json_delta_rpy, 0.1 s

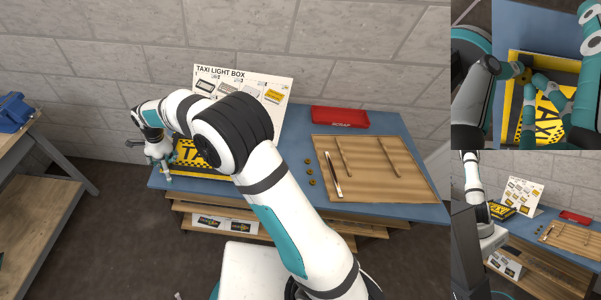R 451 496 88, 1 0 -100, 73 -69 0, 19, tips 0 -17 146, 89 -29 145, 11 11 145, -5 18 146, -89 -29 145. Base. Head 8 53. Camera 16 202 795, 59 8 -80, 14 -99 0

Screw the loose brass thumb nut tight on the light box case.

{"arm": {"position": {"x": -0.4, "y": -0.6, "z": 0.5}, "rotation": {"roll": 0.1, "pitch": -0.1, "yaw": -10.3}, "grip": 0.00, "ring": {"ring_x": -1.5, "ring_y": -0.7, "ring_z": -0.1}}}
